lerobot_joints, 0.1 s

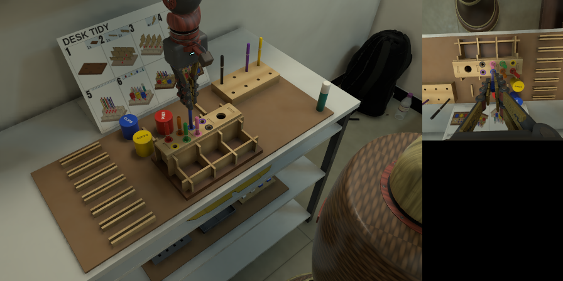R joints 6 19 33 89 0 39 15, 599 -61 985, 0 0 -100, 37 93 0, 7. Torso joints 309. Base. Camera 182 521 1604, 35 -58 -74, -86 -51 -1
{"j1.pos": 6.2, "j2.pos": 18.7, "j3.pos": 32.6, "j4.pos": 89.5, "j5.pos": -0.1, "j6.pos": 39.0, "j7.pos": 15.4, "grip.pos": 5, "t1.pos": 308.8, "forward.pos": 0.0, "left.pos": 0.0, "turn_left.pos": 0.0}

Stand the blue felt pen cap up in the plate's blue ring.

{"j1.pos": 6.2, "j2.pos": 18.9, "j3.pos": 32.1, "j4.pos": 89.9, "j5.pos": -0.1, "j6.pos": 38.9, "j7.pos": 15.4, "grip.pos": 0, "t1.pos": 308.8, "forward.pos": 0.0, "left.pos": 0.1, "turn_left.pos": 0.0}
